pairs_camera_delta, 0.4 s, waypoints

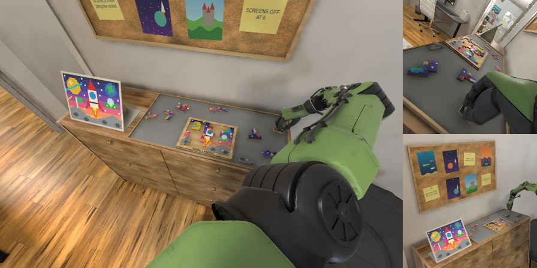R 409 -29 741, -1 62 78, -98 -14 10, 5, tips 15 37 125, 24 57 125, 6 56 126, -10 40 63. Base. Head -40 52. Camera 622, 0 -62 -79

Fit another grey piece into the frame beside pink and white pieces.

position x=-41 y=-40 z=+5 rotation rx=-1.7 ry=+1.7 rz=+4.3 grip=-5 thumb thumb_x=+0 thumb_y=+2 thumb_z=+0 index index_x=-1 index_y=-1 index_z=+0 middle middle_x=+0 middle_y=-1 middle_z=+0 ring ring_x=+0 ring_y=+0 ring_z=+0
